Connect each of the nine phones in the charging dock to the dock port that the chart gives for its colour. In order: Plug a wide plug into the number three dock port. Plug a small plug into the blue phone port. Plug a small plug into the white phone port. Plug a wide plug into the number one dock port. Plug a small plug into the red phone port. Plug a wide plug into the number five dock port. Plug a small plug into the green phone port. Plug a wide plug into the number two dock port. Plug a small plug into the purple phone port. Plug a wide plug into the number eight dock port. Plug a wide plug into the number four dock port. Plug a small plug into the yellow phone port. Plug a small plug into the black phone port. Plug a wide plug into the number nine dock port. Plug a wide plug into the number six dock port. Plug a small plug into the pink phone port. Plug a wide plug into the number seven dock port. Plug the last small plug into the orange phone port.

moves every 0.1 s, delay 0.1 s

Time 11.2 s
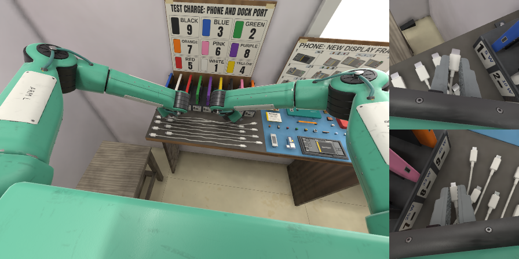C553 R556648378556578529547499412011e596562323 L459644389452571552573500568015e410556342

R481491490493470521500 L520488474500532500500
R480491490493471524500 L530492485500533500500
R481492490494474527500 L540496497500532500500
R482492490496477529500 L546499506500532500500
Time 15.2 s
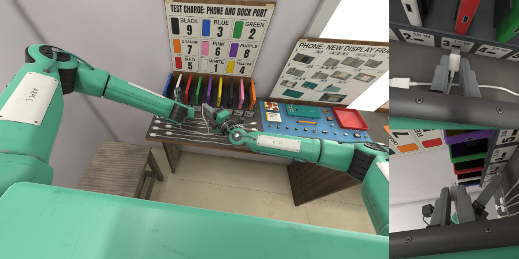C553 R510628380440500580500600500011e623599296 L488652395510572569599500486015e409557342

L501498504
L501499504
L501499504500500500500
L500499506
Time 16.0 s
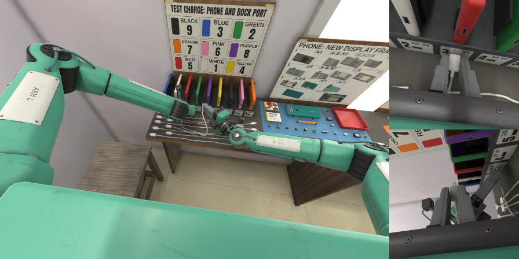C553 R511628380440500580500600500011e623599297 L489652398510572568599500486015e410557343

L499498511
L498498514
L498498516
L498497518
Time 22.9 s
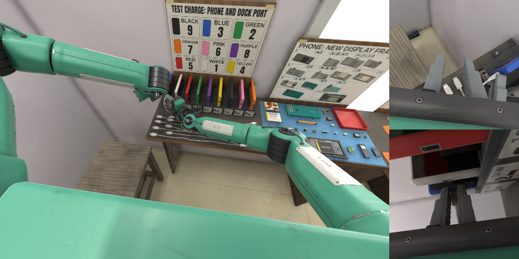C553 R464637406436501577500600499011e573606316 L445616386453571552574500568027e391537333

hold
hold
hold
hold
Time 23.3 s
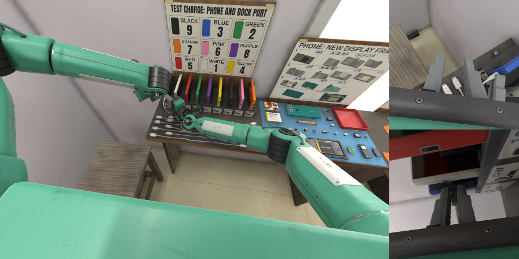C553 R463637404436500577500600500011e573606315 L445616385453571552574500568027e390537332

R501499499500500500500
hold
hold
hold
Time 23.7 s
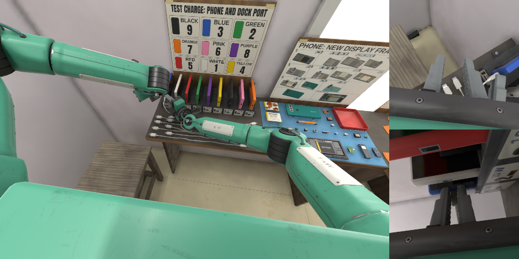C553 R463637404436500577500600500011e573606314 L445616385453571552574500568027e390537332

hold
R501499499500500500511
hold
R501499499
hold
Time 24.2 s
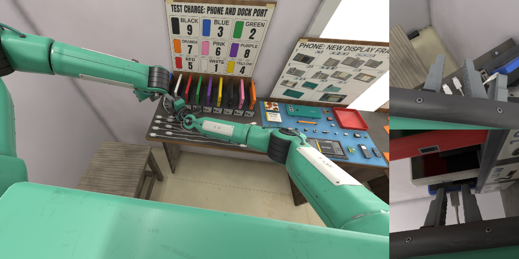C553 R464637404436500577500600500022e573606314 L445616385453571552574500568027e390537332

R502499497
R505498493
R510495487500498500500
R516490480501493500500
R520483476502487501500
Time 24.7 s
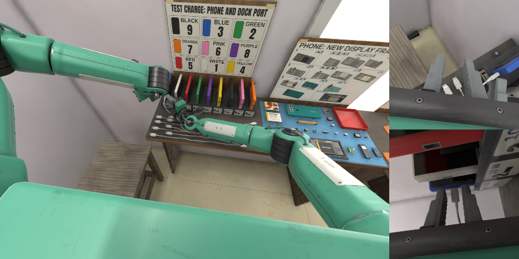C553 R466637402435501576500600499022e577606314 L445616385453571552574500568027e391537332

R523476475503482500500
R525475476502479498500e542462507
R531481479497481495500e540442513
R539489482491486491500e537433512
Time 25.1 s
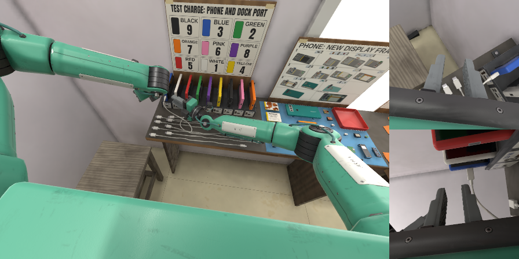C553 R475628392419499559501600502022e595598314 L445616385453571552574500568027e390537332

R547498486484493486500
R550503489479500483500
R545506491478505482500e530470488
R539506491479507482500e526494485
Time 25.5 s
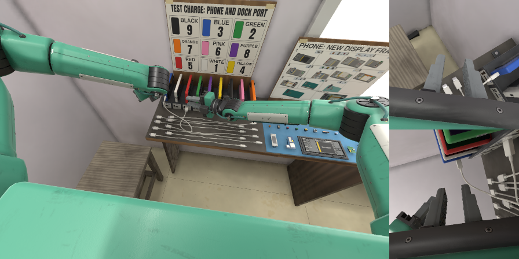C553 R494627386415526546520596481022e612572315 L445616385453571552574500568027e390537332

R539506490479510480500e518490490 L502499499500499500500
R544505488477514476500e511474497 L506498497500498500500
R550505490478519474500e504466502 L512496494500495500500
R552507489481521473500e498464505 L522494492500492500500
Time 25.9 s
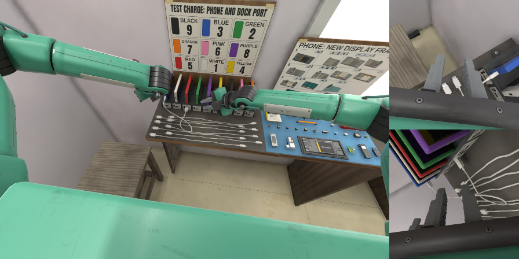C553 R513630383437564543541575448022e622567310 L446615385452571551573500569027e391537332

R553508489484522473500 L531492490500489500500
R554508489488523472500 L537491489500487500500
R552507489492522471500 L537492489500487500500e545500516
R552507490494522469500 L533496489500488500500e545492512
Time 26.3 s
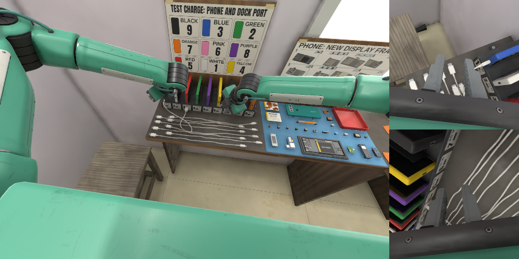C553 R536634379483591538542542419022e621553311 L458613381445571543561500579027e405537339

R552508490494522467500 L526502491500490500500e538495509
R552508489492522465500 L516511495500494500500
R549508490491521466500 L507519497500497500500
R540512493491518470500 L501524498
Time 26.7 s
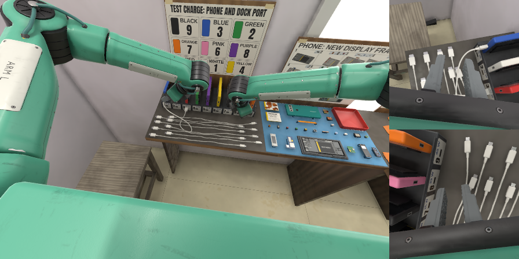C553 R559637375539589526526516405022e609547318 L470614378439571534549500587027e420536343

R530516497492514477500e468523515 L500525499
R518521502495509486500e477527510 L500525499e503509502
R509521505498504494500 L501521499e504514502
R504516504499501498500 L500515499e504515502
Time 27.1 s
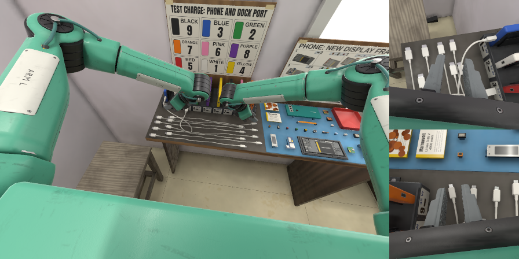C553 R573645374570571506508500400022e598555323 L470626377439571534548500588027e423542344

R500509503 L500508499e501508501
R499505500 Le502506501
L500500499
R500499499
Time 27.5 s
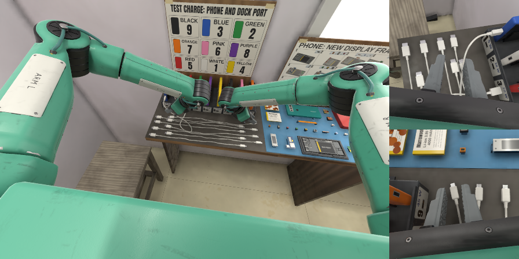C553 R574650376571570504507499400022e595559324 L471630377438571534548500588027e424546345

hold
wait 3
R500499500 L499499499
hold
hold
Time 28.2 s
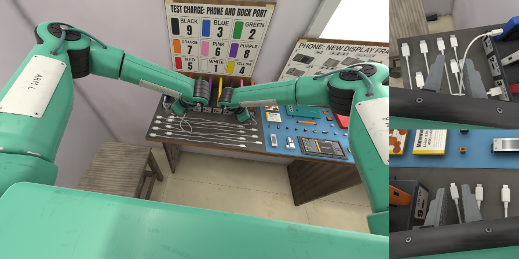C553 R574650376571570504507499400022e595559324 L470630378438571534548500588027e423546345

hold
R502503499500490500500
R505507500500481501500
R507509501500481501500
